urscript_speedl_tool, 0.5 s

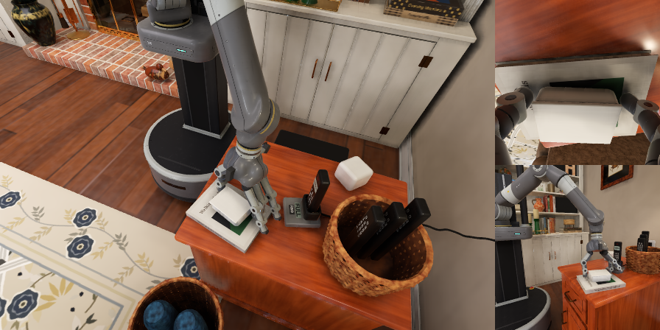R -2 619 397, -12 98 -13, 76 0 -66, 109, tips 0 -68 176, 30 115 164, 0 65 178, -30 116 164. Camera 661, 3 76 65, 100 -4 0

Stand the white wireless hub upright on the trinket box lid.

speedl(in_tool([0.018, -0.008, -0.047, 0.00, 0.00, -0.02]), a=5)
rq_move(61)
set_thumb([0.000, -0.004, 0.000])
set_index([0.000, 0.011, -0.008])
set_middle([0.000, 0.004, 0.000])
set_ring([0.000, 0.010, -0.008])
